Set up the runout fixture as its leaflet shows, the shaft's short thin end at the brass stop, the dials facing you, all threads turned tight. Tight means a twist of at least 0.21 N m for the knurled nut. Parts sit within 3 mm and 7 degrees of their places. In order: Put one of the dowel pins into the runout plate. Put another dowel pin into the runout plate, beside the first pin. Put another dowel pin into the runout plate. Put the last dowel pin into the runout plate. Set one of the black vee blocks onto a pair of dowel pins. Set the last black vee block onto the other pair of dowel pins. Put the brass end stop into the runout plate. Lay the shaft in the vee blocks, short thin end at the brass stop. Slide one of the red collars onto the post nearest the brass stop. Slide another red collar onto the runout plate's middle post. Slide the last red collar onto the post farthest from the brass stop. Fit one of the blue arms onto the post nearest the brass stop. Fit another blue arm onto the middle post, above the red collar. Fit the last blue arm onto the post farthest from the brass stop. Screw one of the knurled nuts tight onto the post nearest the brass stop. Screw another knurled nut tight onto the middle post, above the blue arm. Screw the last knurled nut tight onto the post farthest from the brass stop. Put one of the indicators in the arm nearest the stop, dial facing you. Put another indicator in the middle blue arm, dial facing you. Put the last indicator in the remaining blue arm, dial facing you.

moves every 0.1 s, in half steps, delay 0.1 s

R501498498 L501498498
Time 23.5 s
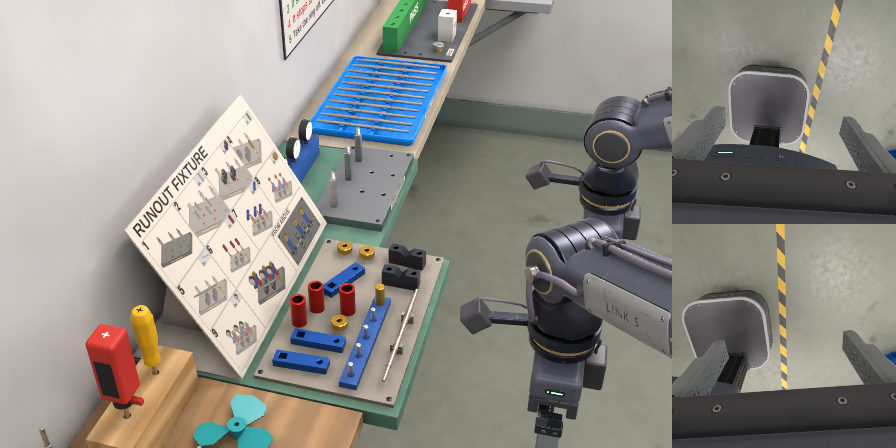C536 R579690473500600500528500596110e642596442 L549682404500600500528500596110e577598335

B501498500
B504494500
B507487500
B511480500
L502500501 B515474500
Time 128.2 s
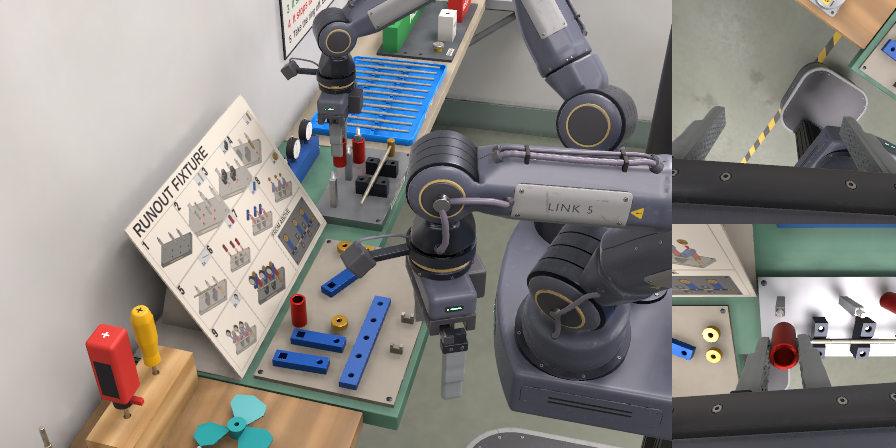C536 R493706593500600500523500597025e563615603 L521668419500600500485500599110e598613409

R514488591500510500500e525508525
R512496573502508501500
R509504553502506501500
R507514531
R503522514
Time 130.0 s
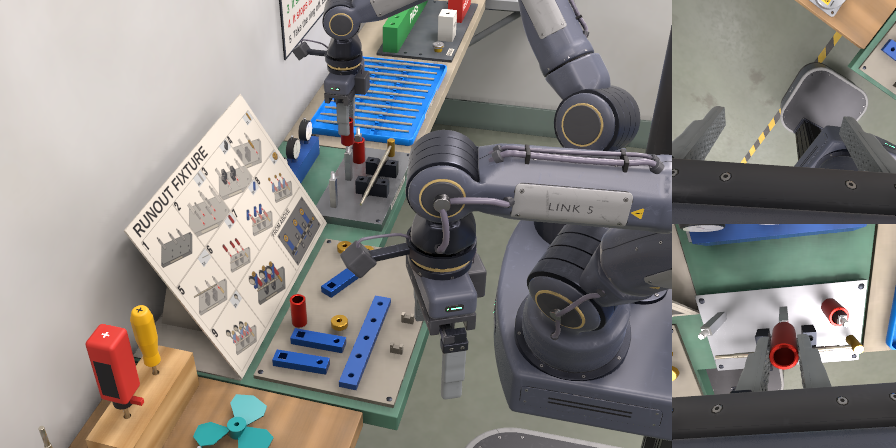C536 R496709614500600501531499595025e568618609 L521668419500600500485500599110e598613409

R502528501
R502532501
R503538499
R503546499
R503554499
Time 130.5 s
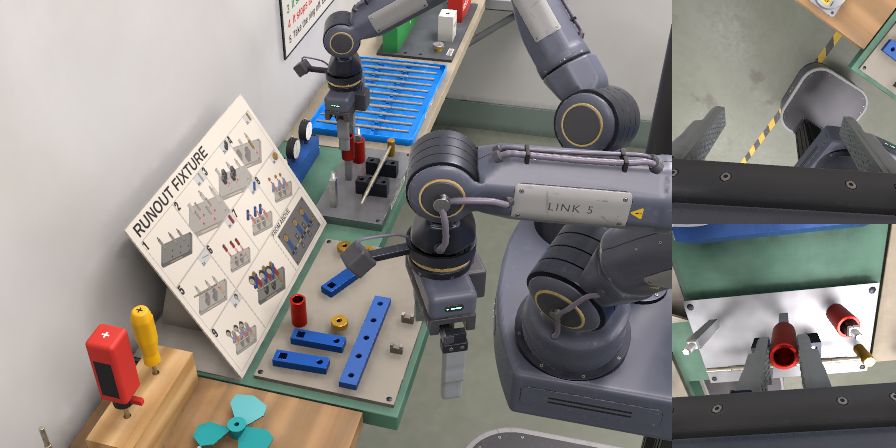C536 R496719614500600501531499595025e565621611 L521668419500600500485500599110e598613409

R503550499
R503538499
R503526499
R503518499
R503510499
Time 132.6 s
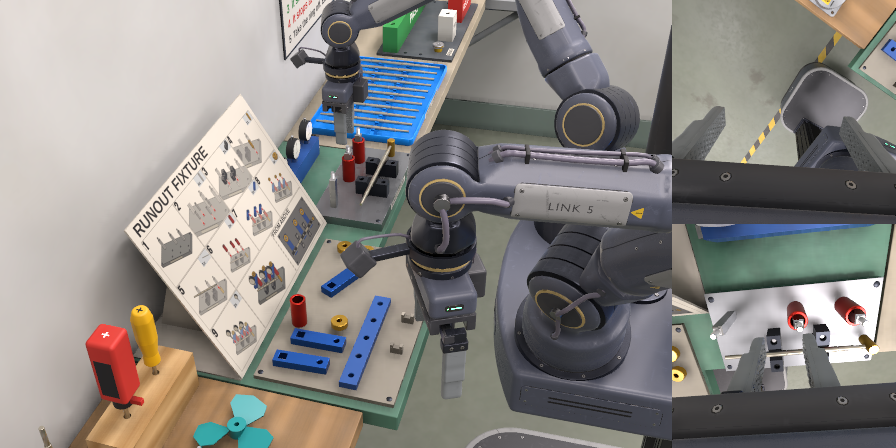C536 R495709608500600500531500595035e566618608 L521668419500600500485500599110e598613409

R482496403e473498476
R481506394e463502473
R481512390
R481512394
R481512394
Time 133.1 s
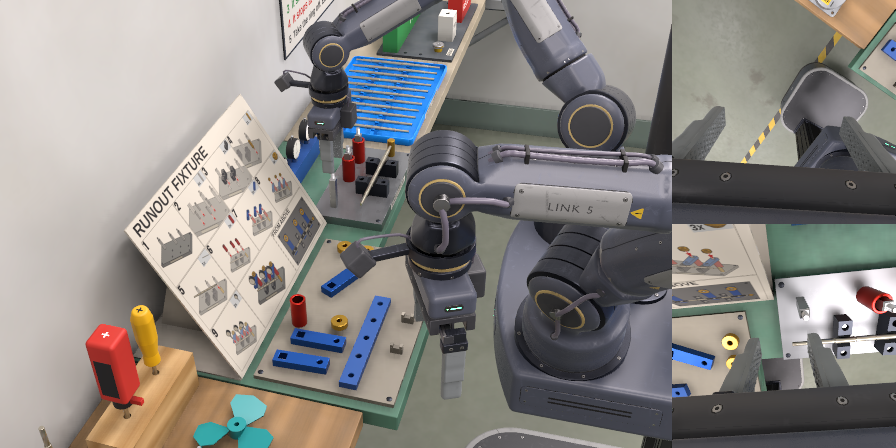C536 R489709581501600500531499595044e558617601 L520668419500600500485500599110e598613409

R482512392
R480512391
R481512390e450518453
R481510394
R481510394
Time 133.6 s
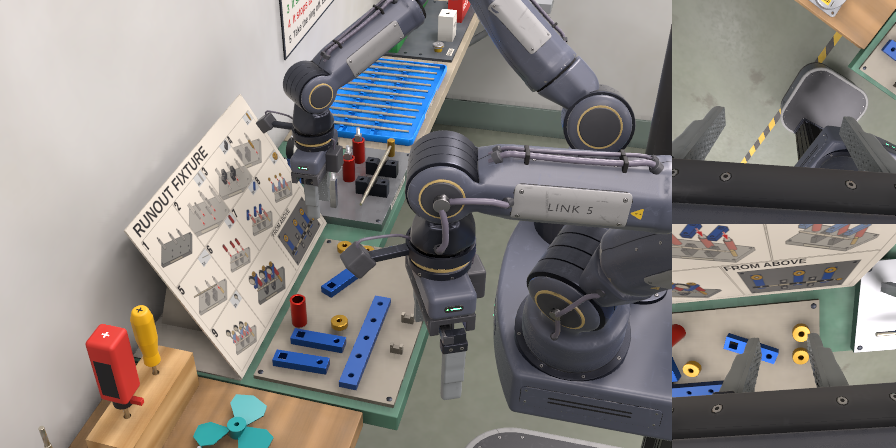C536 R483713551501600500531499595044e545620589 L520668419500600500485500599110e598613409

R482512392
R482512392
R482510397
R483512401e465532435
R485514421
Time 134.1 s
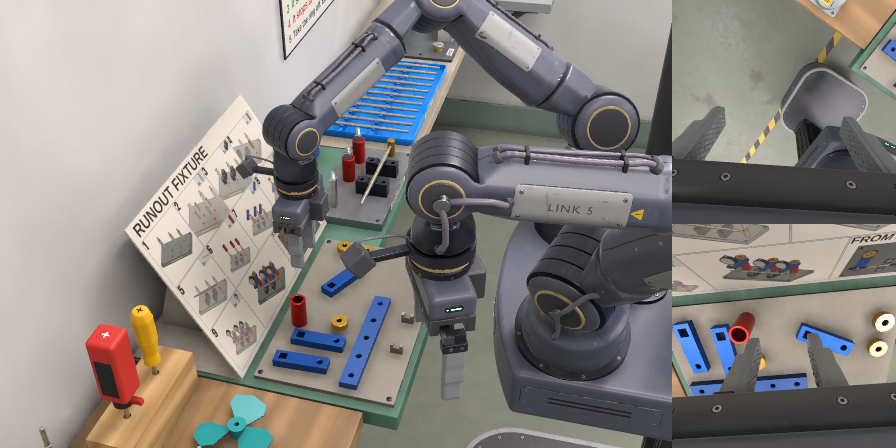C536 R477716522501600500531499595044e533626570 L520668419500600500485500599110e598613409

R490516443
R496522466
R499524485
R501516496
hold
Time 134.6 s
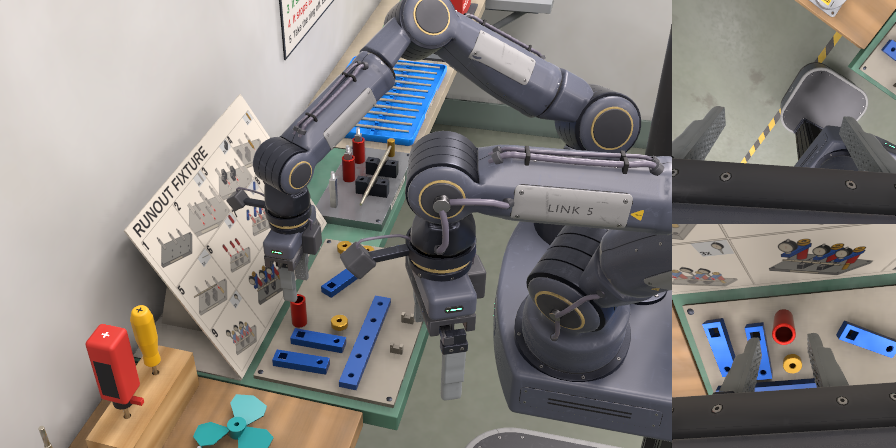C536 R475722511501600500531499595044e527632560 L520668419500600500485500599110e598613409

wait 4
R501498503
R503498503
hold
hold
hold
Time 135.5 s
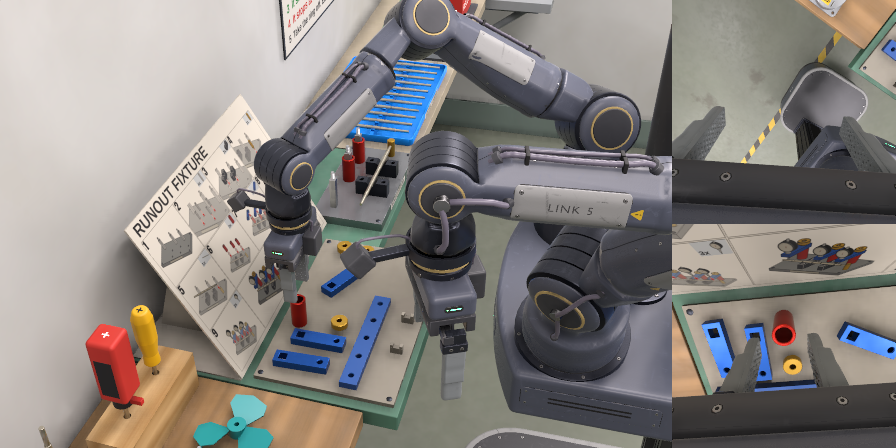C536 R475722511501600500531500595044e527632561 L520668419500600500485500599110e598613409

R502510501
R502524501499498502500
R502536501
R501540503
R501534503
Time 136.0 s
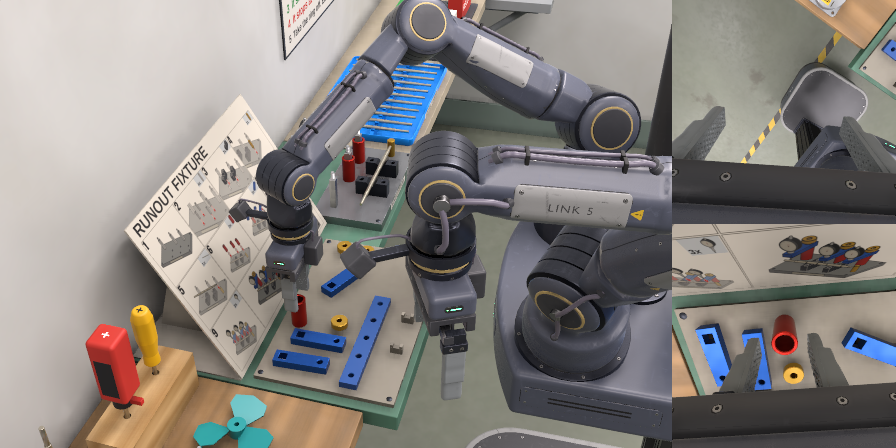C536 R475728511500600500530500595044e526634560 L520668419500600500485500599110e598613409

R502524501
R502510501
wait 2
R502498501500500500460
R502498501500500500460
R502500501500500500460
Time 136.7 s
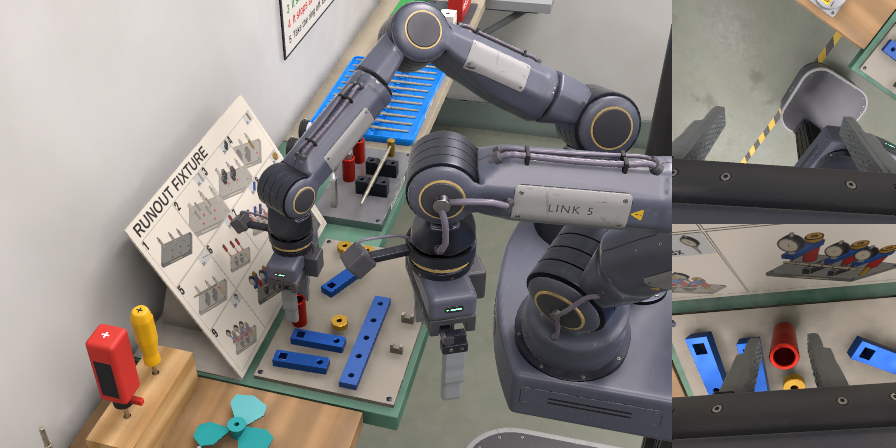C536 R474733511500600500530500595044e524637559 L520668419500600500485500599110e598613409

hold
R502498501500500500465
hold
hold
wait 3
R503486503
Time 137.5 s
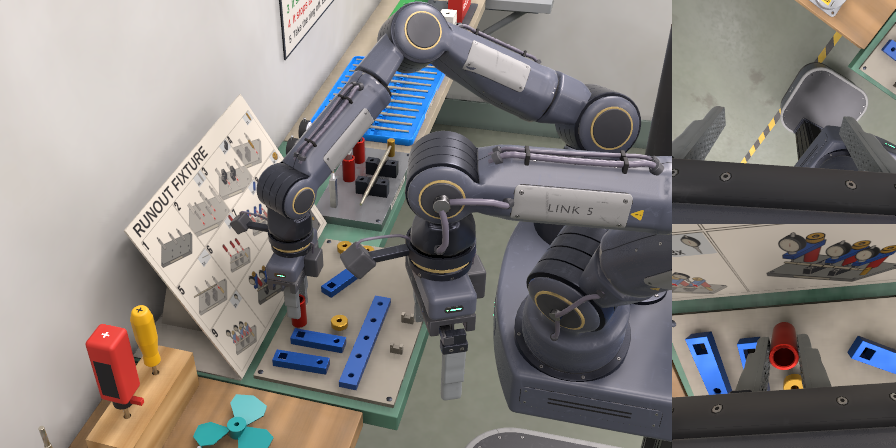C536 R474733511500600500530500595025e524637559 L520668419500600500485500599110e598613409

R503470508
R506454524
R510444547e522466543
R513450572e527464562
R516464590e532468566
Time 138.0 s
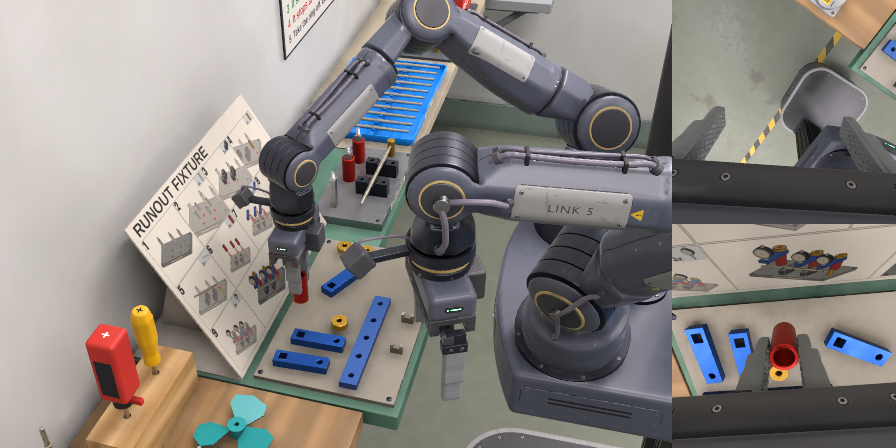C536 R476723518500600500530500595025e528632564 L520668419500600500485500599110e598613409

R518472602500500500500e538468568
R519472606e542470570
R520470609e545472567
R520472609e546478563
R520472609
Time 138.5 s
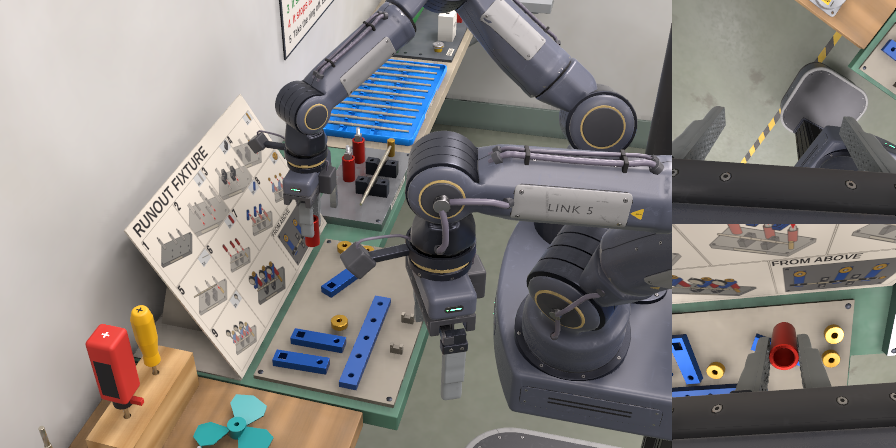C536 R481715546500600500530500595025e539623583 L520668419500600500485500599110e598613409

R521470607
R520470609
R518472608
R518474603
R518474597
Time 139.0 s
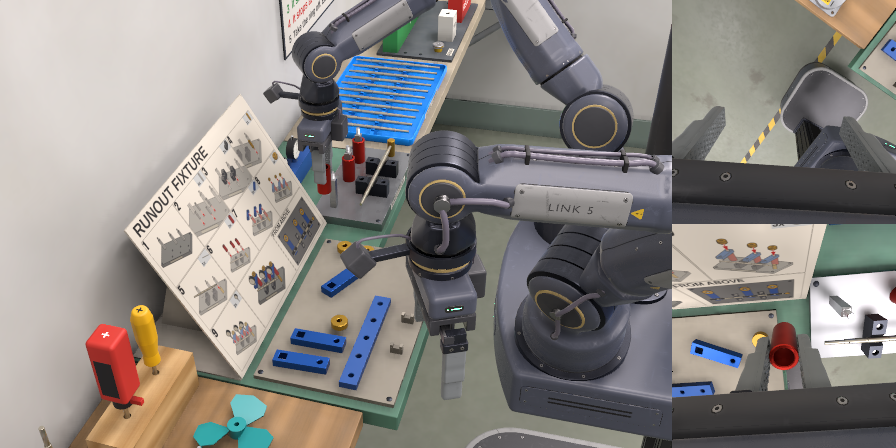C536 R486708575500600500530500595025e553618596 L521668419500600500485500599110e598613409

R515482577e531498529
R511494554
R506510534
R504520517
R502516505
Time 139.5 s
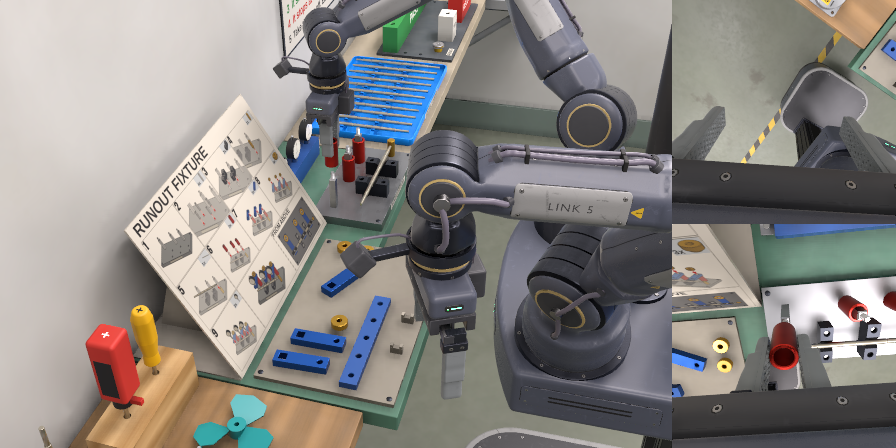C536 R489707590500600500530500595025e560617603 L521668419500600500485500599110e598613409

hold
hold
hold
R503498499
hold
R503498497
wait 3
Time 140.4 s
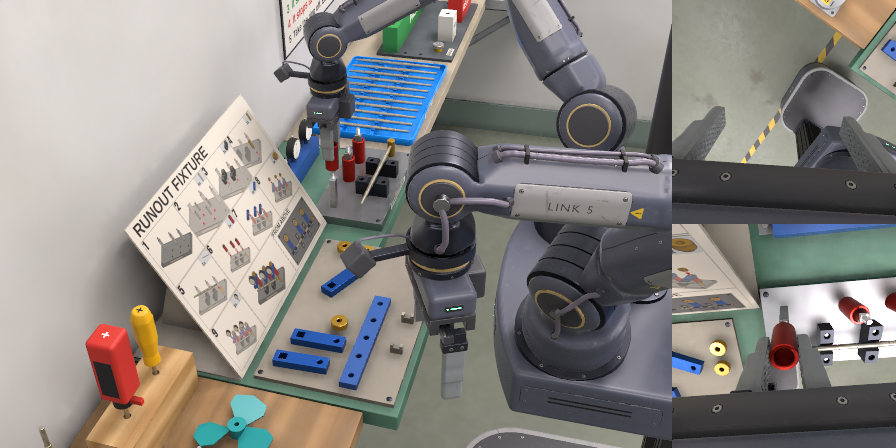C536 R489708590500600500530500595025e559618603 L520668419500600500485500599110e598613409

R502508501
R502518501
R502524501
R502526501
R503532499
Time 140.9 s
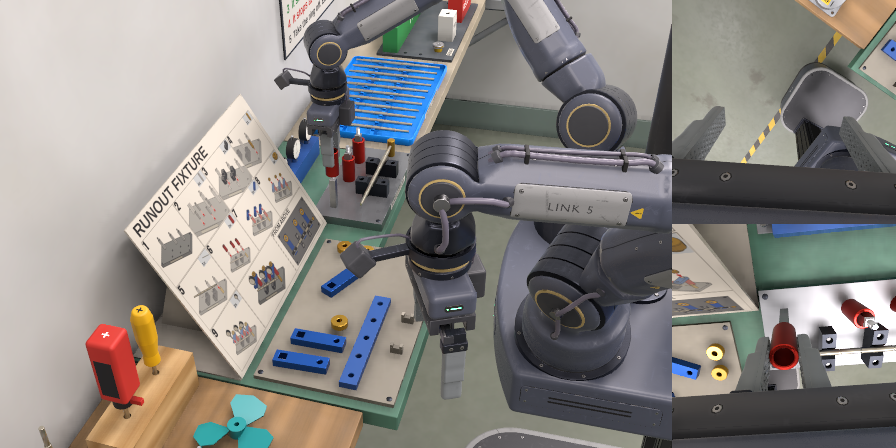C536 R489712591500600500530500595025e558619604 L520668419500600500485500599110e598613409

R503538499
R502546501
R502552501
R502550501
R503538499
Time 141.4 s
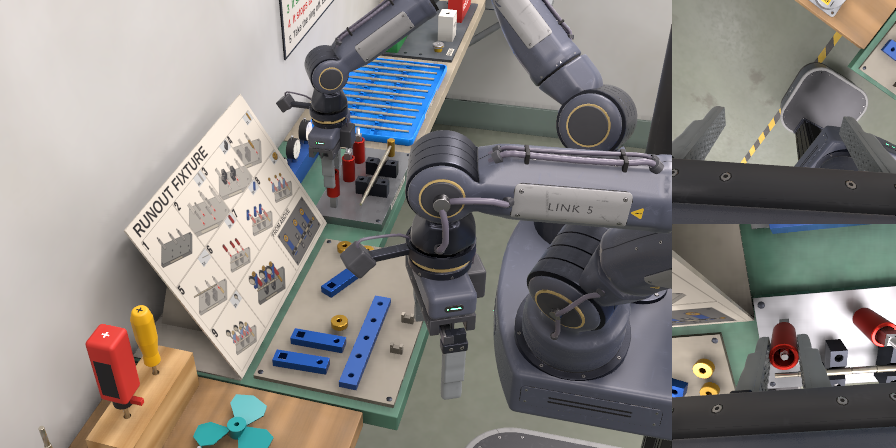C536 R489725590500600500530500595025e554623605 L520668419500600500485500599110e598613409

R503528499
R502520501
hold
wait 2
R503498499500500500510
hold
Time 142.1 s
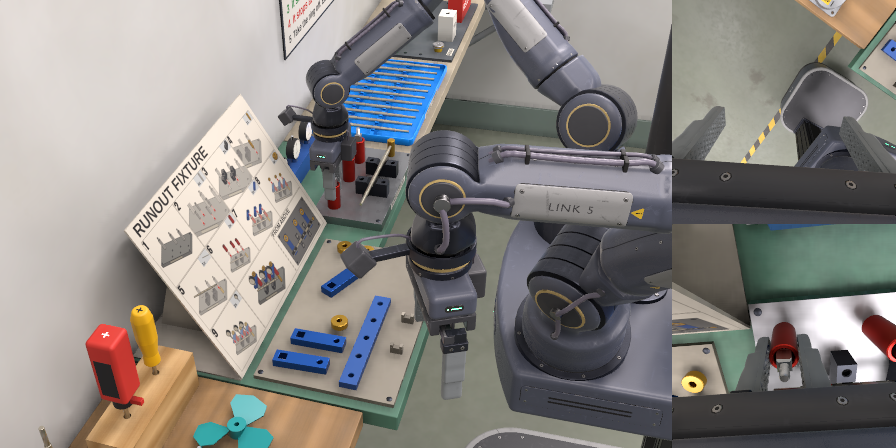C536 R489730590500600500530500595025e551626605 L521668419500600500485500599110e598613409

hold
hold
hold
hold
hold
R502486501
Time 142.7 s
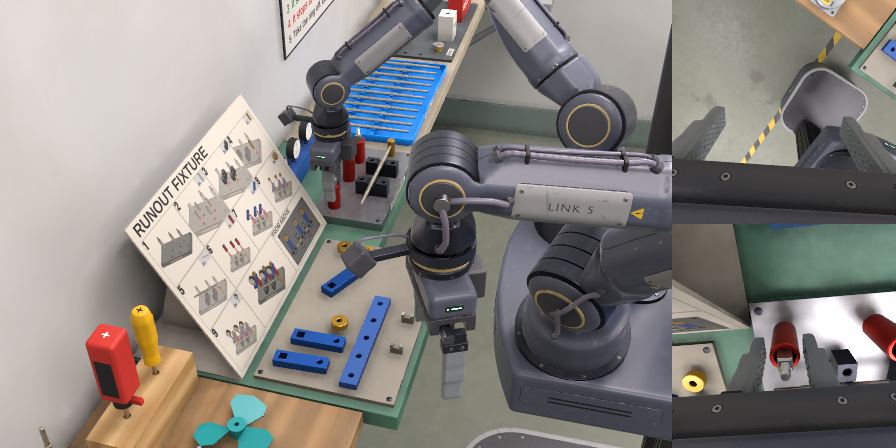C536 R489730590500600500530500595035e551626605 L521668419500600500485500599110e598613409

R502470501
R500446500e520482499
R501432498e524478499
R502432494500496500500
R503446482501490498507
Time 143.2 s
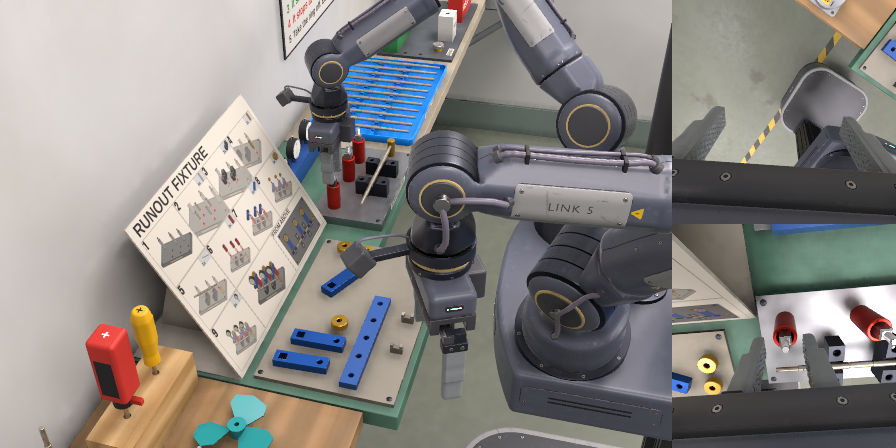C536 R489718590500600500530500595035e555622605 L521668419500600500485500599110e598613409

R504474463501482498500
R502496445500472500500
R502512423500458500500
R501520408500450500500
R504524396500444500500
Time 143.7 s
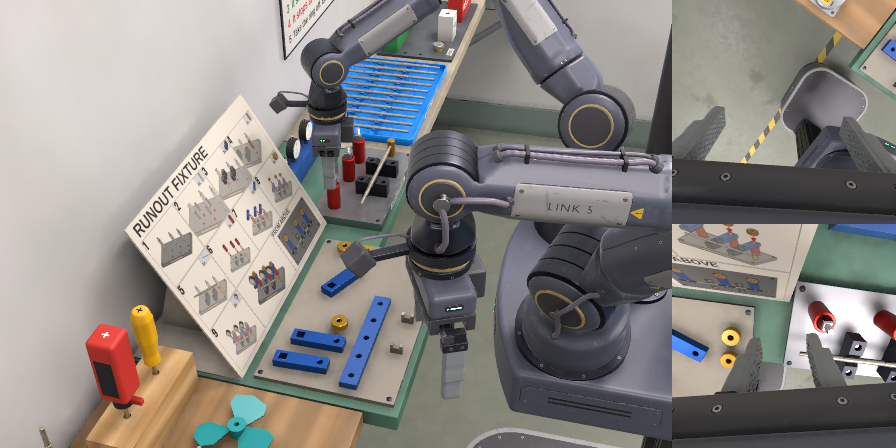C536 R489715576500600500504500600042e554620601 L520668419500600500485500599110e598613409

R503524394500442500500
R503524394499442502500e453526471
R503524394497442501500
R503522398498446499500
R503522405500450500500
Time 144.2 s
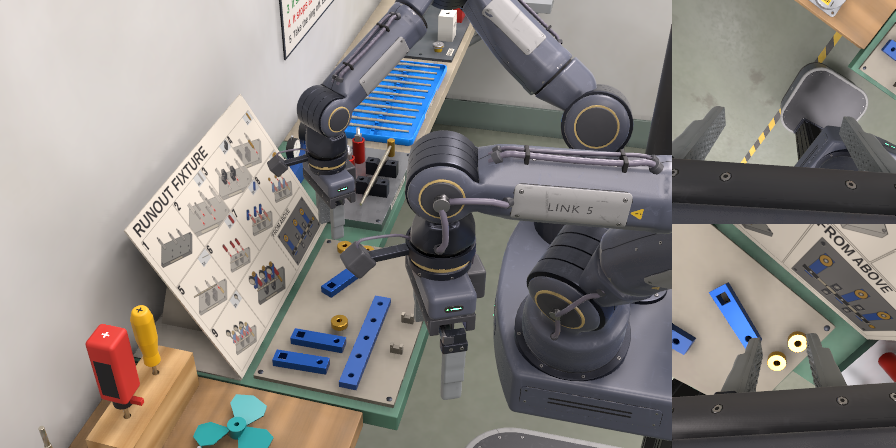C536 R488722547500600500452500588042e542625593 L520668419500600500485500599110e598613409

R503528422499458502500
R502532445499468502500
R503532469500482500500
R502528488500494500500
R503516499
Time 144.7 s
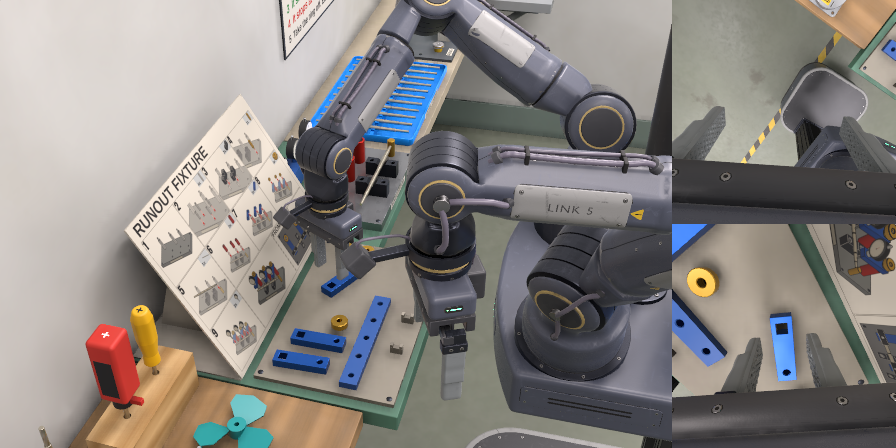C536 R488730531501600501428500570042e532632583 L520668419500600500485500599110e598613409

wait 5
R501498503
hold
R501500503
hold
hold
R503506499
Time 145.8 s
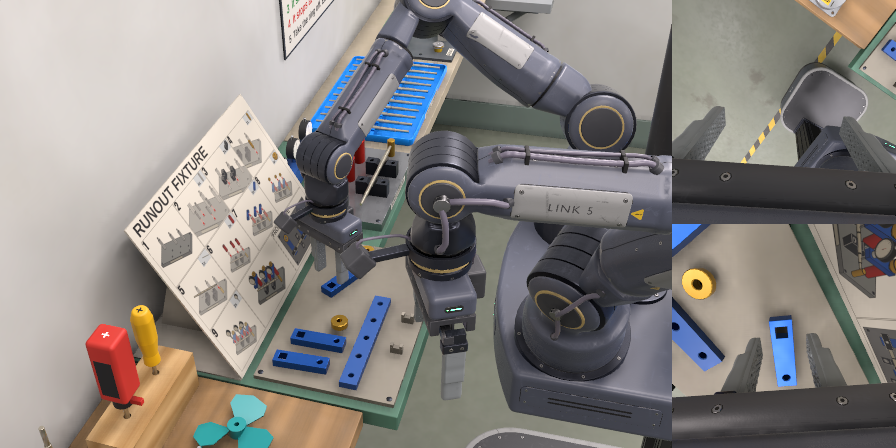C536 R488732531500600500428500570042e531633583 L520668419500600500485500599110e598613409

R504516500
R504524500500498500500
R503528499
R503526499e490520503
R502518501e493516506
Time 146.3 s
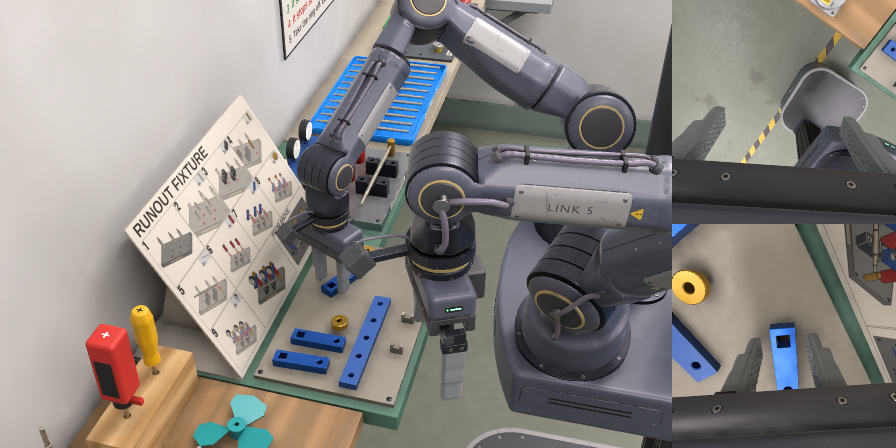C536 R488738531500600500428500569042e530636582 L520668419500600500485500599110e598613409

Re497506503
R501502503
hold
R502500501498500499460
R502498501497500501460
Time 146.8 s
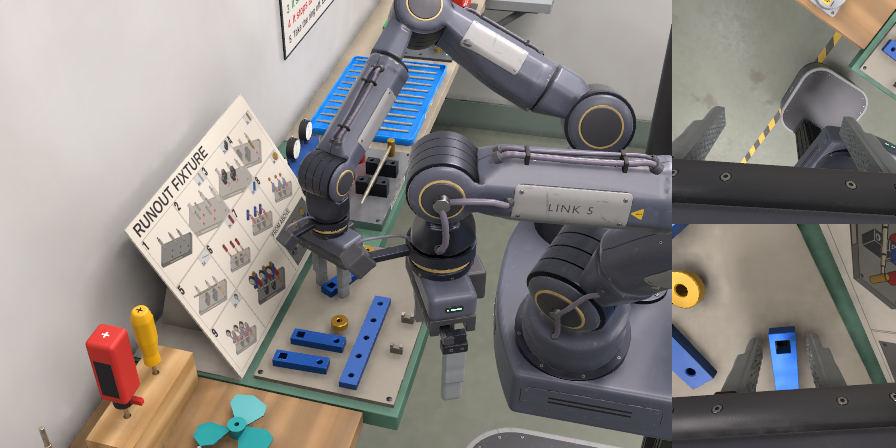C536 R488740531500600500428500569042e529638583 L520668419500600500485500599110e598613409

R502498501499500502460
hold
R502498501500500500465
hold
hold
hold
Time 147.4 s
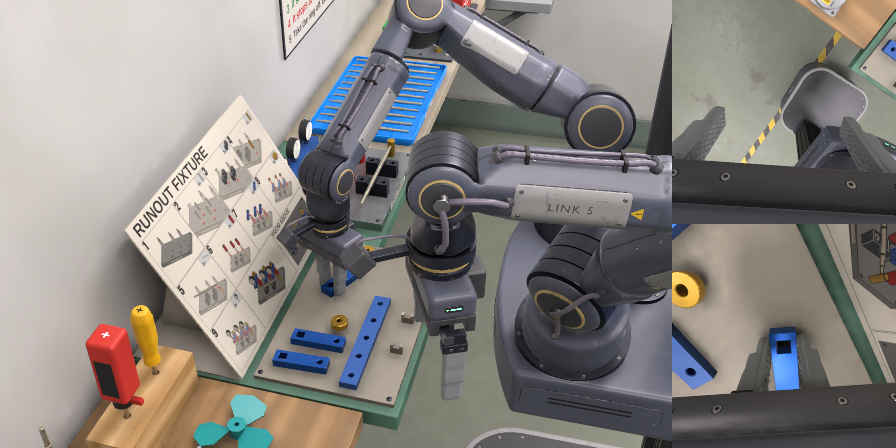C536 R488739531500600500428500569024e529638583 L520668419500600500485500599110e598613409

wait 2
R504486501
R503468503
R503442514500504500500
R505424530500510500500
R510428557500518500500
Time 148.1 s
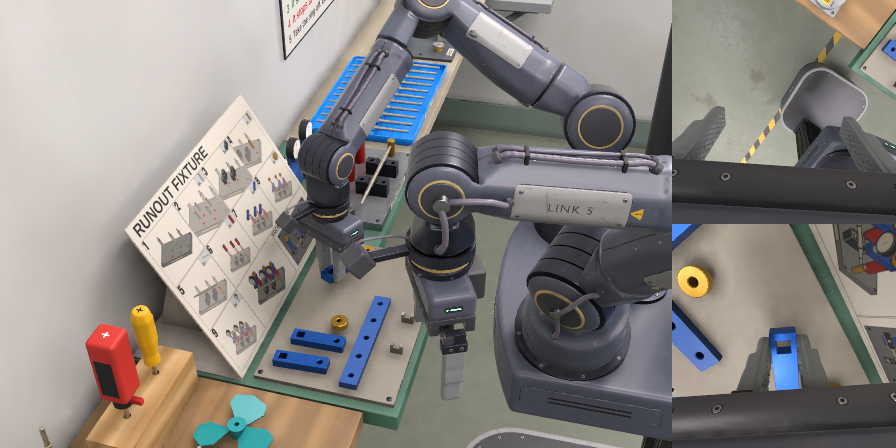C536 R489731533500600499429500571024e532634584 L520668419500600500485500599110e598613409

R513444582501526498500
R515462600501532498500
R514474606500534500500e556476554
R516480609500534500500e557482552
R516482609500534500500
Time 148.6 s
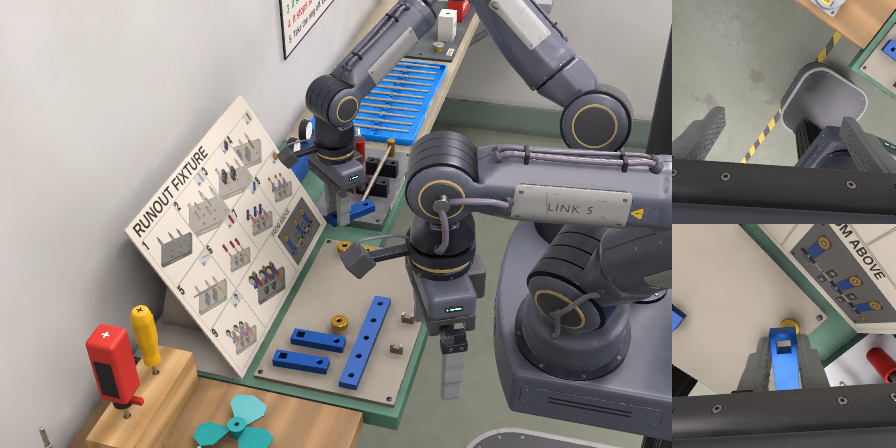C536 R492719557500600499450500587024e546623596 L520668419500600500485500599110e598613409

R516482609500536500500
R516482609500534500500
R516482609501534498500
R515480611503536499500
R514482606502534501500
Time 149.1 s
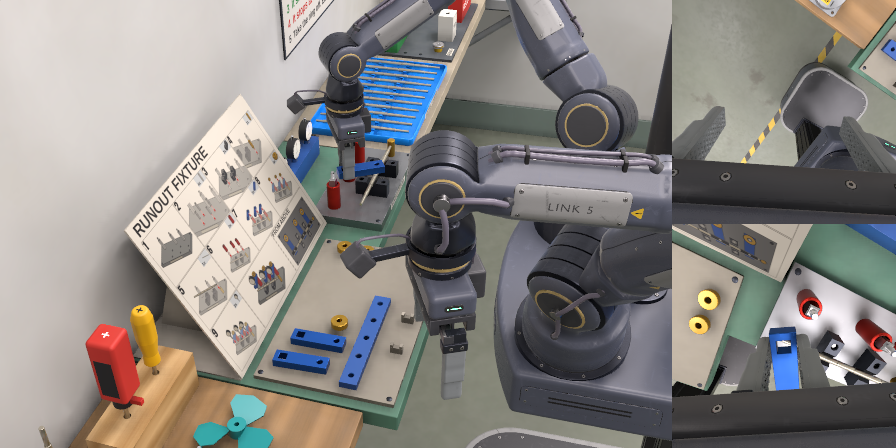C536 R496714587500600499481501598024e561619606 L521668419500600500485500599110e598613409

R516482609500534500500e540498524
R516482609500534500500e534504524
R515480611500536500500
R513482599502532501500
R513488587502528501500
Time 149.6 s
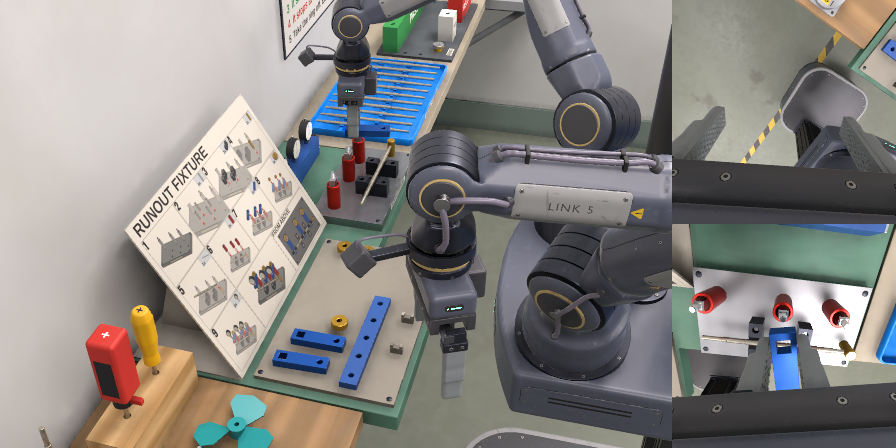C536 R500710616500600499514501599024e571618611 L521668419500600500485500599110e598613409

R511502571500522500500
R509516555500518500500
R505526532
R503526514502504501500
R503516503
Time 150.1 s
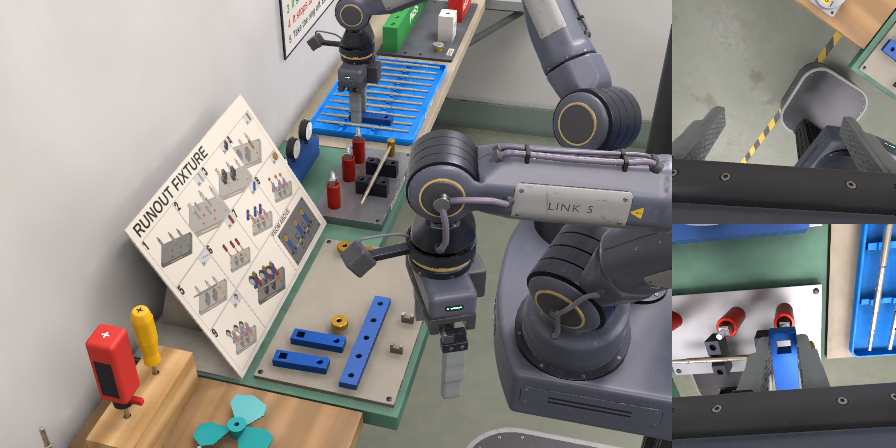C536 R502713631500600500529500596024e572621615 L521668419500600500485500599110e598613409

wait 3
R501498498
hold
R500498496
hold
hold
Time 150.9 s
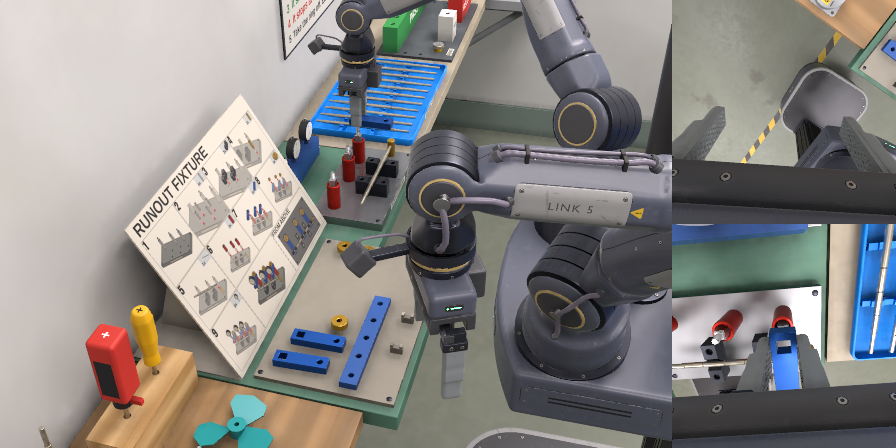C536 R502714631499600500530500595024e572622615 L521668419500600500485500599110e598613409

hold
R504508500498502499500
R506518500
R504524501
R503526499
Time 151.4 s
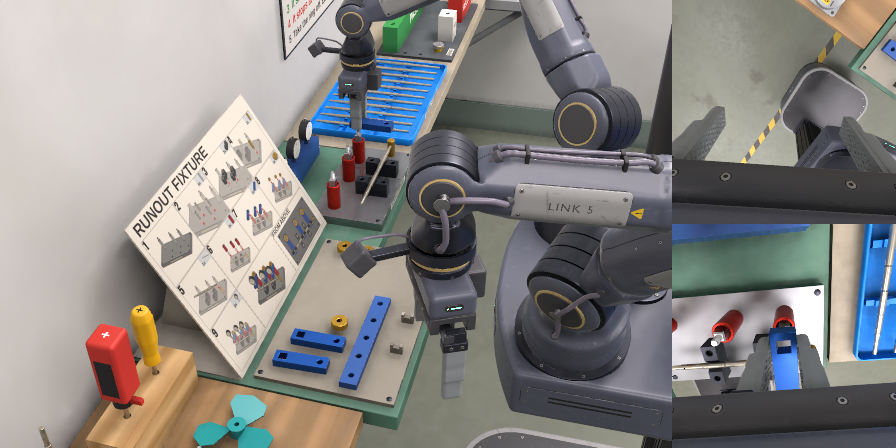C536 R503716631500600499531501595024e571622615 L521668419500600500485500599110e598613409

R503526499
R503522499
R503518499
R503514499
hold
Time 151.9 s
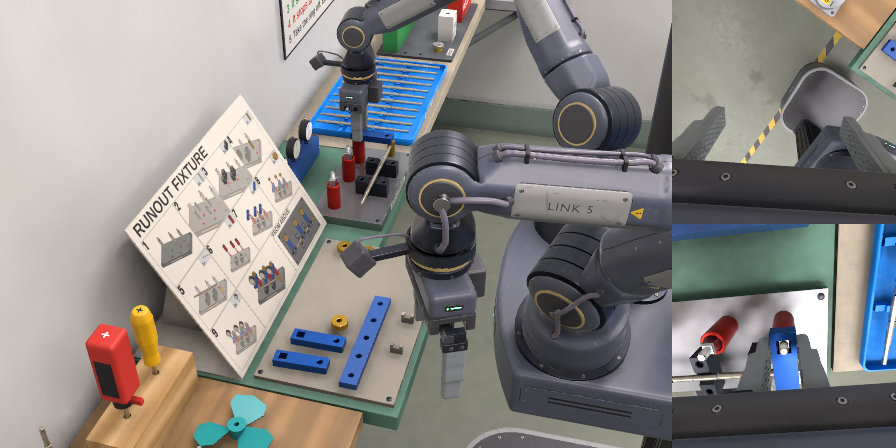C536 R503723631500600499531501595024e569625617 L520668419500600500485500599110e598613409

R503502499
hold
hold
hold
R503500499500500500510
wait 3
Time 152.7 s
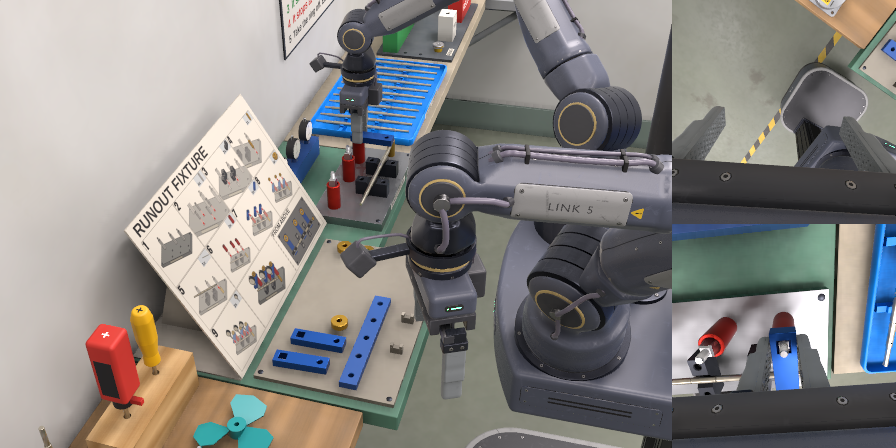C536 R503724631499600500531500595031e569625617 L521668419500600500485500599110e598613409

R502496501
R502484501e505500504
R501470498
R499446491
R498428482
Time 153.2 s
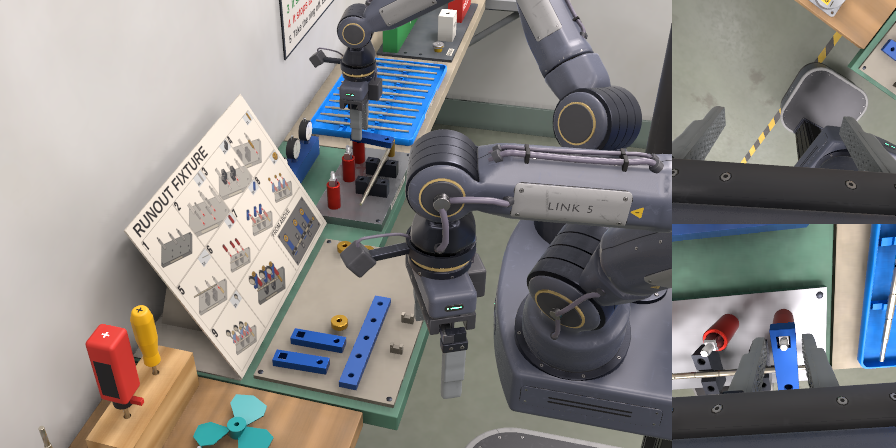C536 R503720630500600500531500595034e570625617 L521668419500600500485500599110e598613409

R493434458
R488454431500500500509
R485480412
R485502406
R483512401
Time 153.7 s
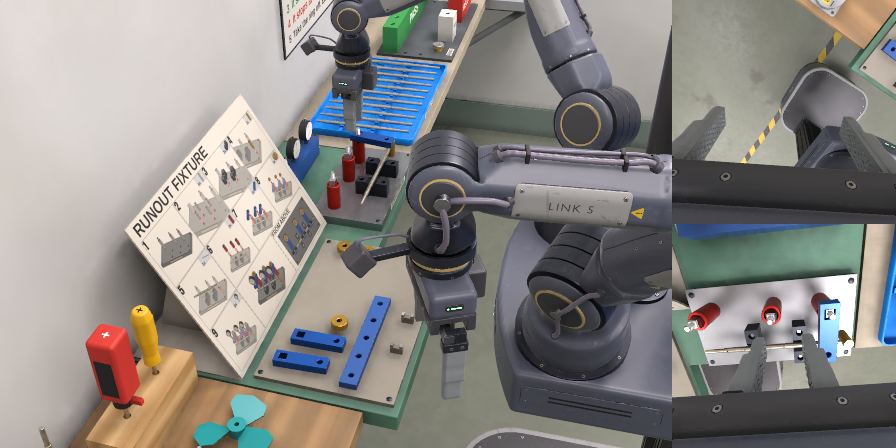C536 R499708614500600500531500595039e571617610 L521668419500600500485500599110e598613409

R481514394e467502481
R482516392500498500500
R484518393
R482516397
R480516396498500499500
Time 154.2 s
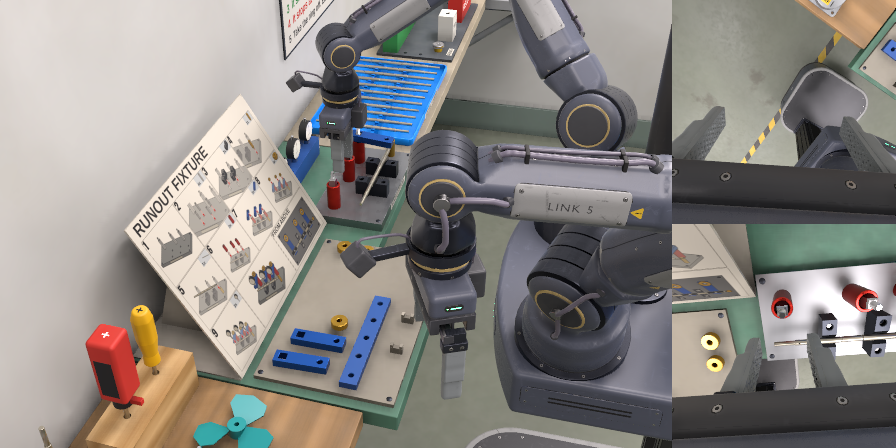C536 R494713586500600500530500595043e562617604 L520668419500600500485500599110e598613409

R482516392
R483516395e450514463
R483516395e449518459
R481516394e449518450
R481514394e449518444
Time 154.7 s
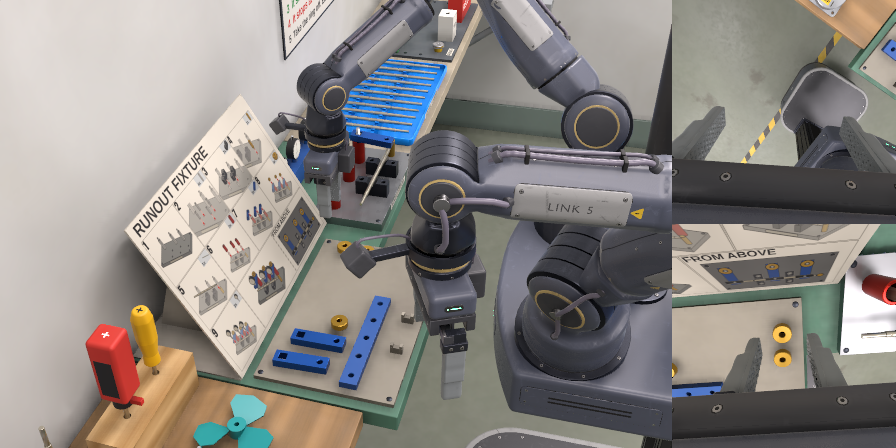C536 R488718557501600500530500595043e548620593 L520668419500600500485500599110e598613409

R483514395e452520443
R484516393
R483516395
R483516395499498502500
R481516394
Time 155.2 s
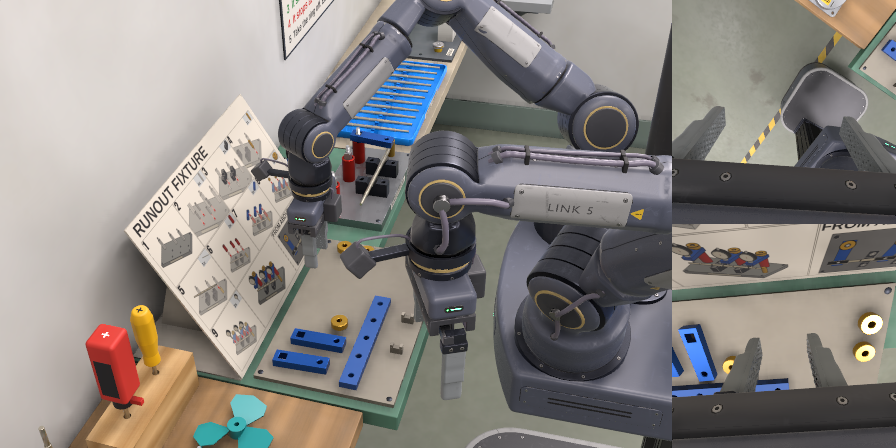C536 R482722529501600500530500595043e534626577 L520668419500600500485500599110e598613409

R482516397
R484516404e469540430
R487516422
R491520441
R496524466
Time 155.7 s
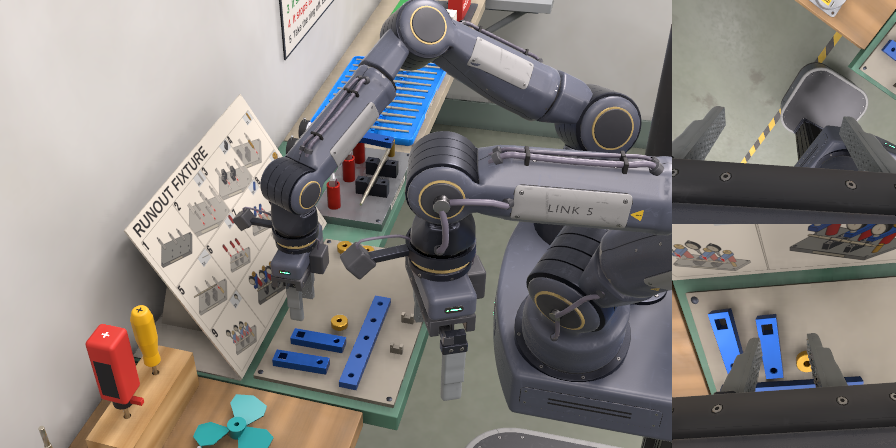C536 R477727504500600500529500596043e525635557 L520668419500600500485500599110e598613409

R499524487
R501514498
R502504501
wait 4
R503498503
hold
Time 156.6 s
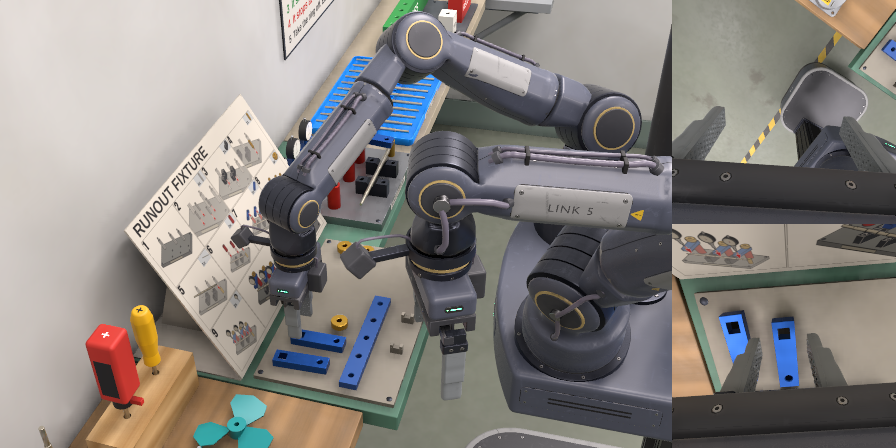C536 R476731500500600500529500596043e524639553 L520668419500600500485500599110e598613409

hold
hold
R504506501500498500500
R504516500
R504526500
R503530499
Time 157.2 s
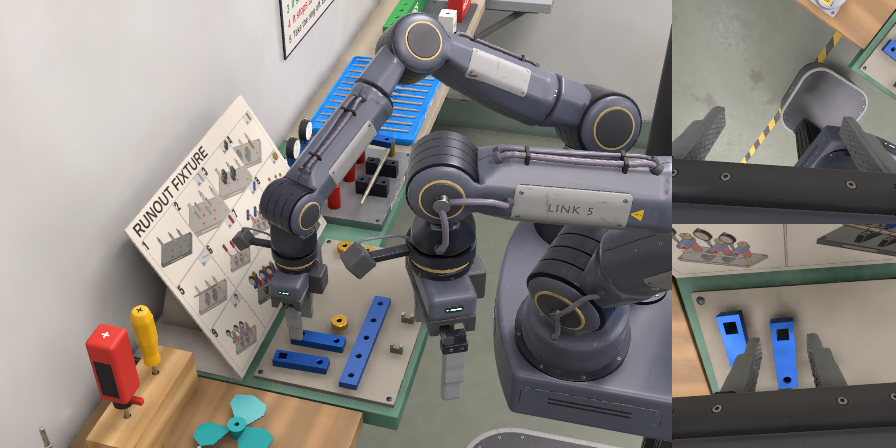C536 R476733501500600500528500596043e523639553 L520668419500600500485500599110e598613409

R502528501
R501518503
R501508503
R504502501
hold
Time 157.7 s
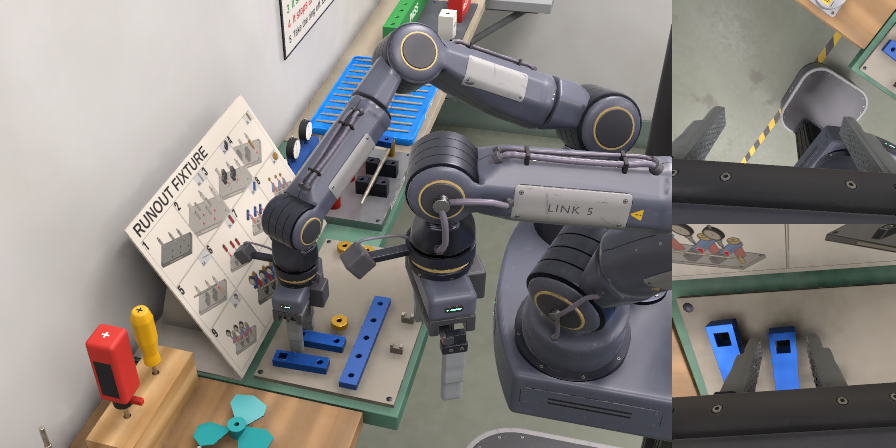C536 R476739501500600500528500596043e522642552 L520668419500600500485500599110e598613409

R502498501500500500460
R502498501500500500460
R502498501500498500460
R502498501500500500460
R502498501500500500500
